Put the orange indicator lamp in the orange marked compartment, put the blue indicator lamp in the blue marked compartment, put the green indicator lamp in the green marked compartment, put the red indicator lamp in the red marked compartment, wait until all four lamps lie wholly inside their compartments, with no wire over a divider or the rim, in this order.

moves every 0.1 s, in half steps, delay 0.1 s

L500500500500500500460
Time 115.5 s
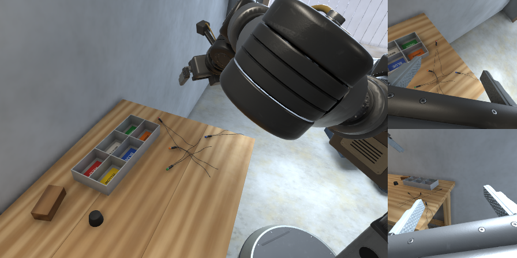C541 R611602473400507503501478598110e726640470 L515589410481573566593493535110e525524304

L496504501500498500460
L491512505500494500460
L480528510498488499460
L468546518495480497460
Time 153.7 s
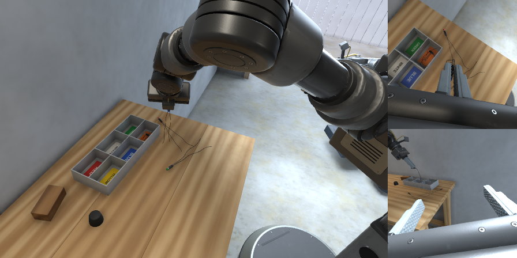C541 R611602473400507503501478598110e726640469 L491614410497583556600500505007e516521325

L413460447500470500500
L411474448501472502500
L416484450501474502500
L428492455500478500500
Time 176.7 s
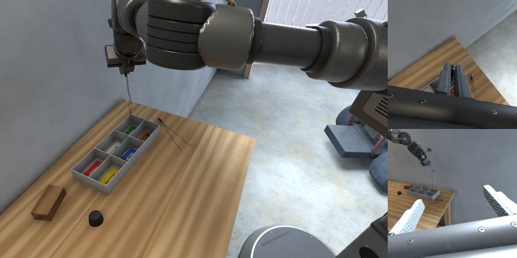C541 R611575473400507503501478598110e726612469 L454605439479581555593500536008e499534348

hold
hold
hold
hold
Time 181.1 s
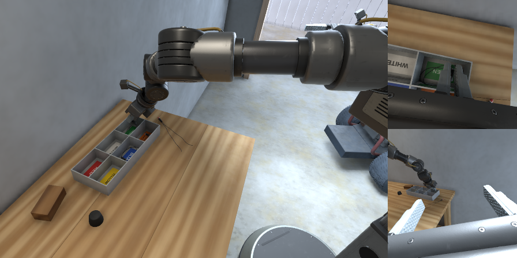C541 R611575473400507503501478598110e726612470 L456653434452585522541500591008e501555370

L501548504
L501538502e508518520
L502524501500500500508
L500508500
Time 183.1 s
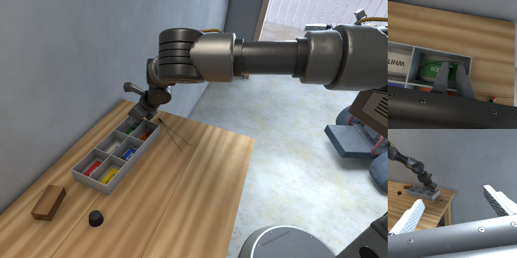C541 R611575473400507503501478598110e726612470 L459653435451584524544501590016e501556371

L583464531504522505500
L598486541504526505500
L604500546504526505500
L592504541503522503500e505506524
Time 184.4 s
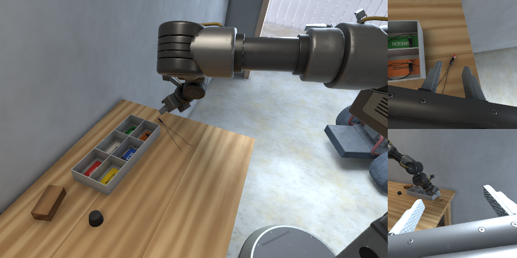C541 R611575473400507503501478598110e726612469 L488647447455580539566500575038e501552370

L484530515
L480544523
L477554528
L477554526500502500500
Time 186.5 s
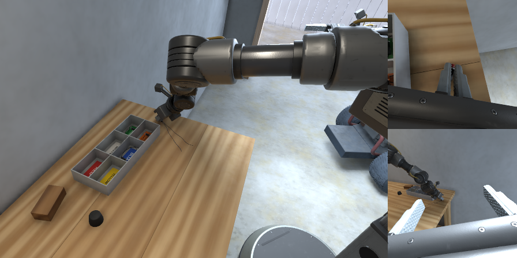C541 R611575473400507503501478598110e726612469 L481664454456580540566500575007e505563380

L496464493500492500500
L492448488500488500500
L487424485500482500500
L486408481500478500500e487448485
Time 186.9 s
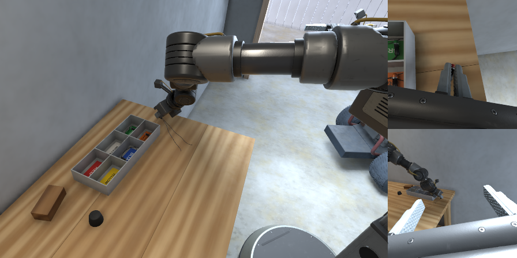C541 R611575473400507503501478598110e726612469 L480658453454580537563500578007e504560378

L483392478500474500500e487442485
L482382476500470500500e488438489
L482378474498470501500e492442494
L482380474498470501500e496444501
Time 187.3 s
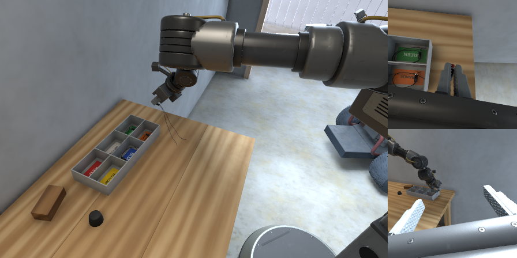C541 R611575473400507503501478598110e726612469 L477638448448580530549499587007e501549375

L475390466498470501500e496446499
L468402457498470501500
L460422445498470499500e499456482
L452440433499470498500e498446473
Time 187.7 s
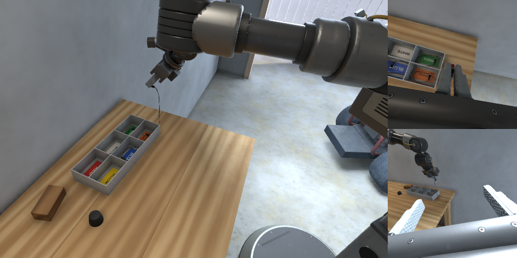C541 R611575473400507503501478598110e726612470 L473616442443580519531500595007e500539373

L441462418500468500500e497456463
L436478407498470501500e496478451
L430490400498470501500e494500445
L427494397500470500500e495504441
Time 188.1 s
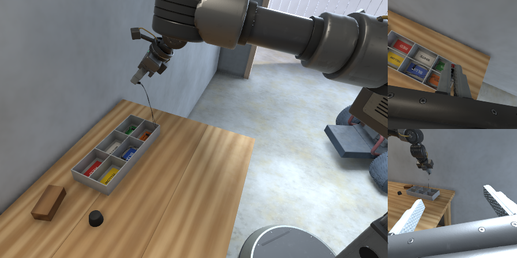C541 R611575473400507503501478598110e726612470 L462607427441580507511500599007e499531366

L427498397500470500500
L429498396500472500500
L429496396498472501500
L429496398499472502500
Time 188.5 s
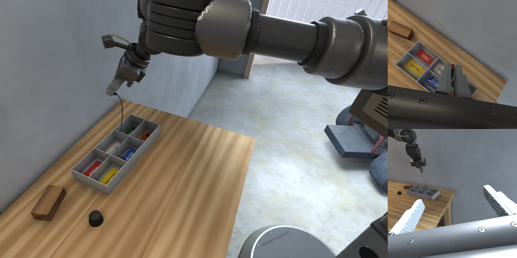C541 R611575473400507503501478598110e726612470 L447606407441581495491500600007e499532354

L433496403499472502500
L439498410501474502500
L451498427500480500500
L459498441500484500500
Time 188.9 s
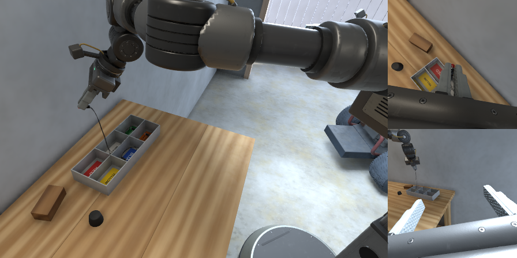C541 R611575473400507503501478598110e726612470 L434606388443580484473500596007e499534347

L472496463500488500500
L484498476
L493498490
L498500494499498502500
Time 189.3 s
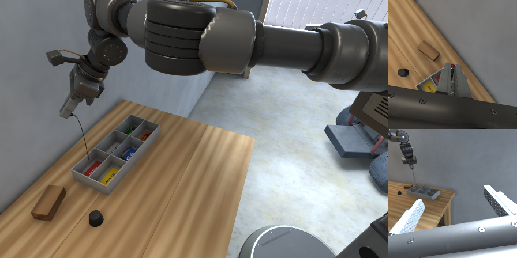C541 R611575473400507503501478598110e726612470 L428606379445581479465500594007e499535345

hold
hold
hold
hold
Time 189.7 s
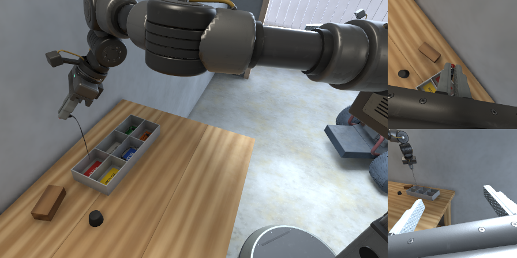C541 R611575473400507503501478598110e726612470 L427606378444580478464500593007e499535345

hold
hold
hold
hold
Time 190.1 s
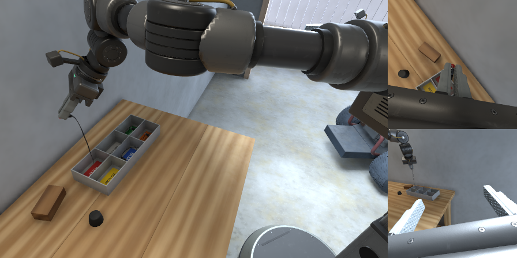C541 R611575473400507503501478598110e726612470 L427606378444580478464500593007e499535345

hold
hold
hold
hold
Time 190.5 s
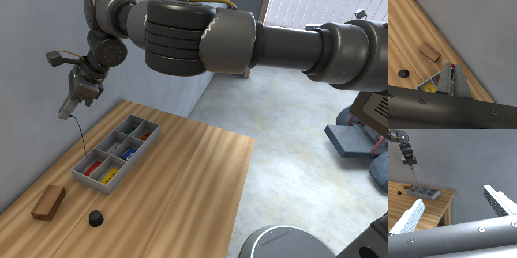C541 R611575473400507503501478598110e726612470 L427606378444580478464500593007e499535345

hold
hold
hold
hold
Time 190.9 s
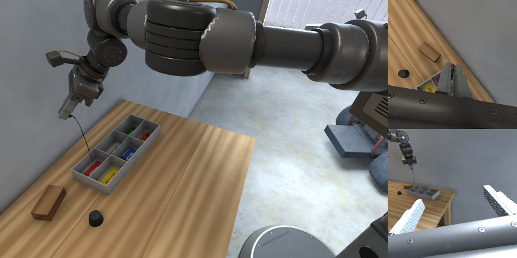C541 R611575473400507503501478598110e726612470 L427606378444580478464500593007e499535345

hold
hold
hold
hold
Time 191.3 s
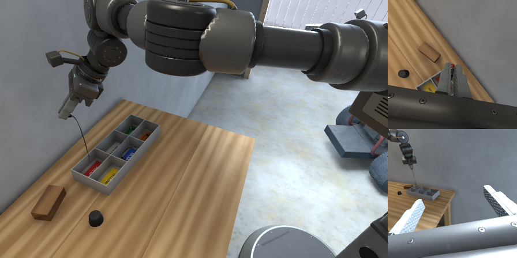C541 R611575473400507503501478598110e726612470 L427606378444580478464500593007e499535345

hold
hold
hold
hold
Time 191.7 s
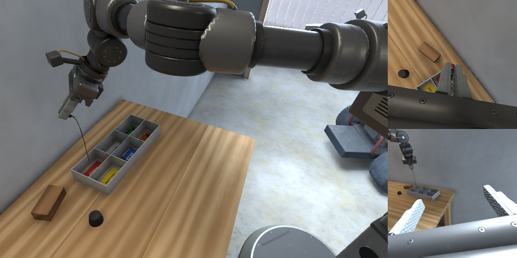C541 R611575473400507503501478598110e726612470 L427606378444580478464500593007e499535345

hold
hold
hold
hold
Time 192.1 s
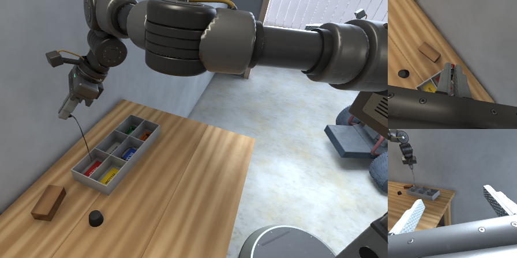C541 R611575473400507503501478598110e726612470 L427606378444580478464500593007e499535345

hold
hold
hold
hold
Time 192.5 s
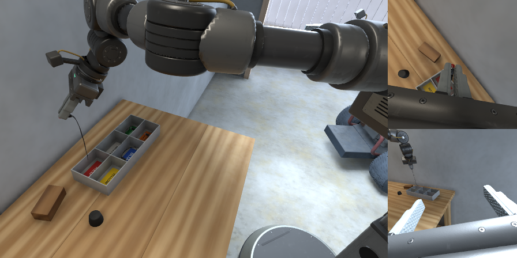C541 R611575473400507503501478598110e726612470 L427606378444580478464500593007e499535345

hold
hold
hold
hold
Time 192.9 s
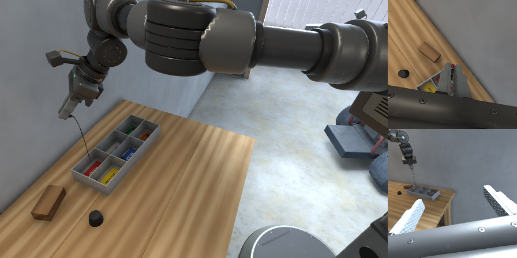C541 R611575473400507503501478598110e726612470 L427606378444580478464500593007e499535345

hold
hold
hold
hold
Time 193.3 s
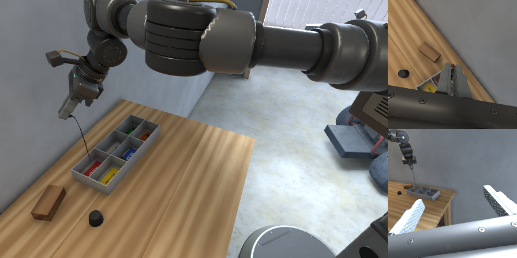C541 R611575473400507503501478598110e726612470 L427606378444580478464500593007e499535345

hold
hold
hold
hold
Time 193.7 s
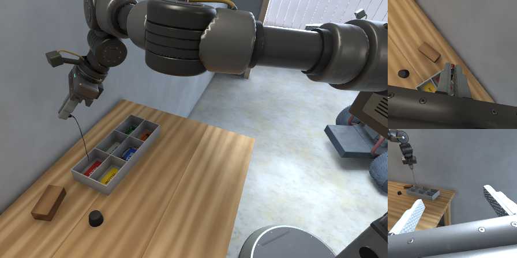C541 R611575473400507503501478598110e726612470 L427606378444580478464500593007e499535345

L502498501
L505498503
L509496503
L512496505
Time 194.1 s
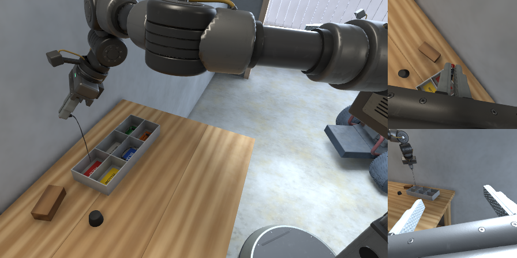C541 R611575473400507503501478598110e726612470 L428605378444580478464500593007e499535345

L512494505
L512496505
L509496503499500498500
L507498502
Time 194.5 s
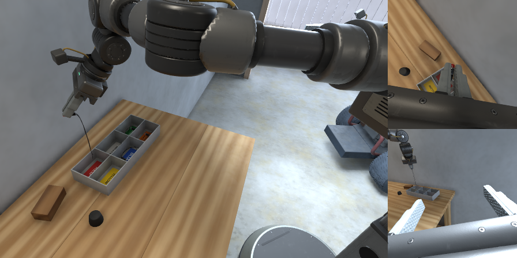C541 R611575473400507503501478598110e726612470 L430605379444580478464500593007e499535345

L502504499
L496512493502500499500
L487528485e501502496
L482540481501500498500
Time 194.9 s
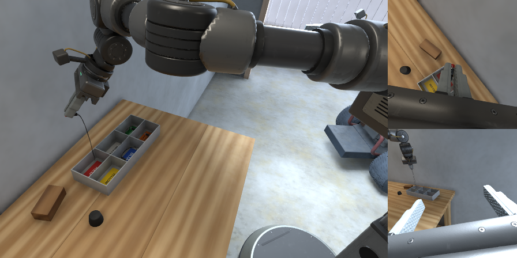C541 R611575473400507503501478598110e726612470 L430605379445581478464500593007e499535344

L481552485
L484560490501502498500
L493562504501502498500
L501560516501500498500
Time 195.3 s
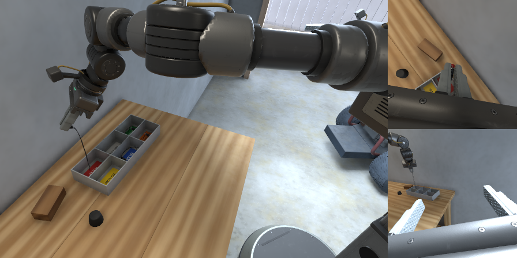C541 R611575473400507503501478598110e726612470 L427615376446582479464500593007e499537346

L507560529501502498500
L509558537501506498500
L508556541501512498500
L504552541501520498500
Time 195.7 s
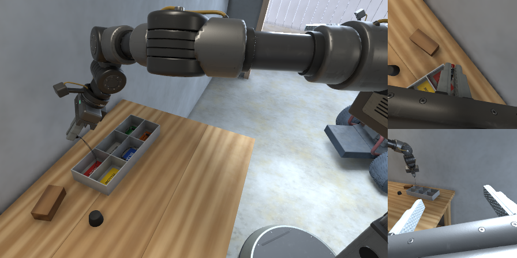C541 R611575473400507503501478598110e726612470 L427627381447583480465500594007e498542352

L502544535501530498500
L502538529501536498500
L504534513501540498500
L506532500501540498500
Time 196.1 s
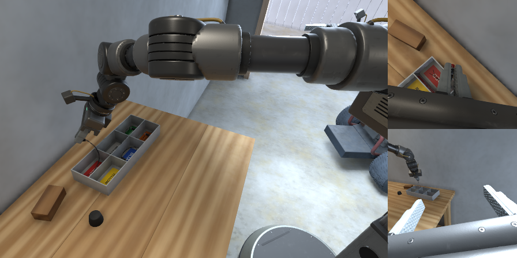C541 R611575473400507503501478598110e726612470 L428637388446584490483500599007e499546354

L510530486501542498500
L512528478501540498500
L512526471502540499500
L512524471502540499500
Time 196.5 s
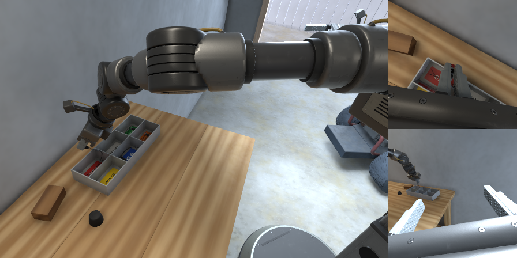C541 R611575473400507503501478598110e726612470 L429643387447585505510500599007e499547345

L513522475500538500500
L510518478500532500500
L509514483499524498500
L505508490501516498500
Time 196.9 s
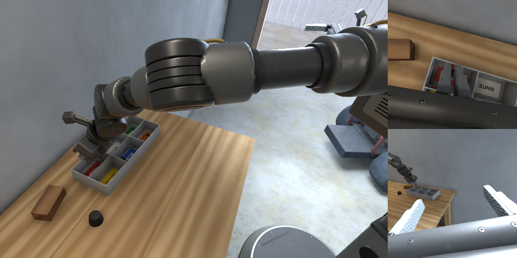C541 R611575473400507503501478598110e726612470 L432648382450585518535500594007e501548336

hold
L501502498
hold
hold
hold
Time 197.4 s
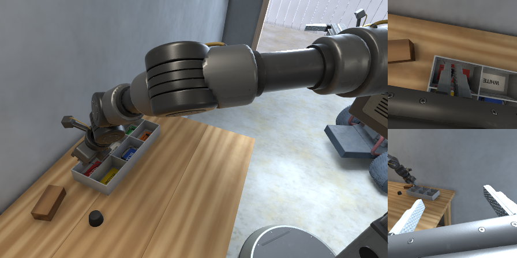C541 R611575473400507503501478598110e726612470 L432649380452585522541499591007e501548334

L500504500
L500510500
L499520498
L499528498501500502500
L499538498e500526515
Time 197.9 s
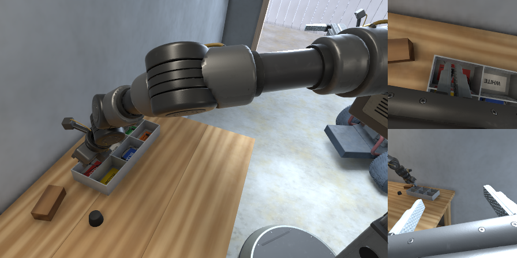C541 R611575473400507503501478598110e726612470 L432651380452585522541499591007e501549335

L501544498499500502500
L499542496
L500534500
L500524500500498500500
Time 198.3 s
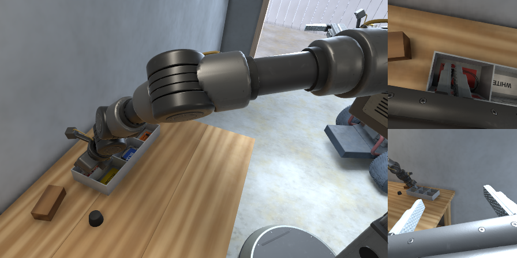C541 R611575473400507503501478598110e726612470 L432659380451585522541500591007e501554339

L502516499500498500509
hold
hold
hold
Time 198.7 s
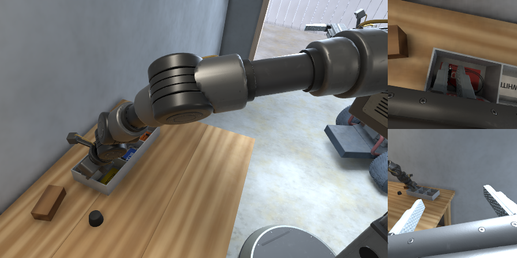C541 R611575473400507503501478598110e726612470 L432663379451585521540500592016e501556341

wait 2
L500500500
L500496500
L502488499
L504470499
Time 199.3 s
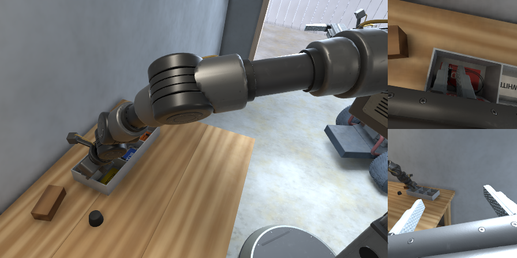C541 R611575473400507503501478598110e726612470 L432662380451585521540500592016e501556341

L507452496
L514434498
L523424499
L535420506500500500540
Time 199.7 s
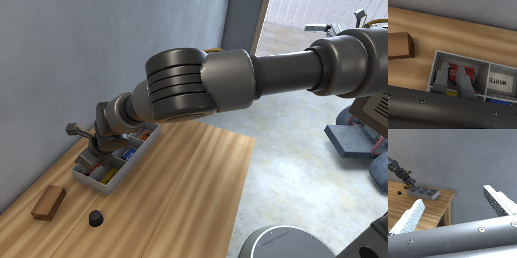C541 R611575473400507503501478598110e726612469 L433654379451585521540500592016e501551335

L550424512500502500540
L563426521500502500540
L572430524500500500540
L577430527500500500534
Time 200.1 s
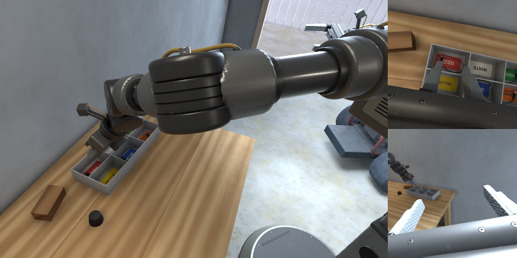C541 R611575473400507503501478598110e726612469 L444637382451584522541500591043e504544322

L578432528
L575436527500500500500
L568442523
L552454520500500500500
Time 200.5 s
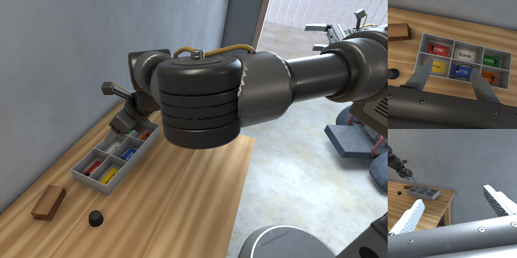C541 R611575473400507503501478598110e726612469 L459624387450584522541500591070e507542315

L536468514
L521484508
hold
L502500501500500500500
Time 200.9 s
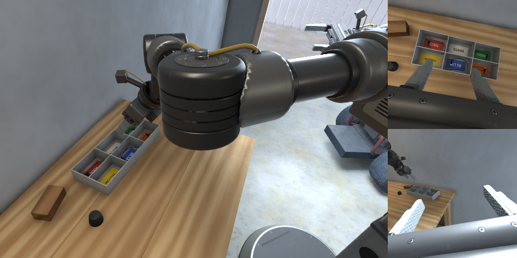C541 R611575473400507503501478598110e726612470 L466618389450584522541500591070e507541315

hold
hold
hold
hold
